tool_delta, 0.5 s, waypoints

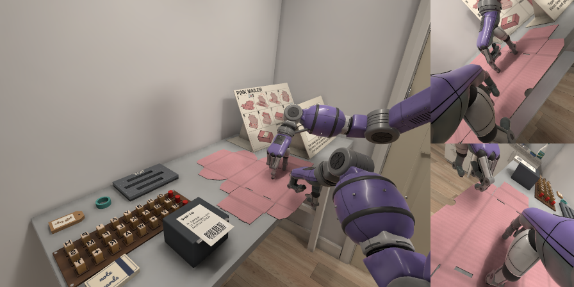R 245 431 744, 4 100 -4, -69 0 -72, 45, tips 15 5 125, 16 88 126, 6 44 74, -10 40 65. L 268 422 574, -6 99 13, 40 14 -91, 27, tips 17 -18 107, 16 -76 107, 6 -44 74, -10 -40 66. Base. Camera 449, 0 39 92, 100 -1 0

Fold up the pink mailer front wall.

R500500515500499500511t499494499i499510499m500500501r500500500 L500500500500500500499t500500500i500500500m500500500r500500500
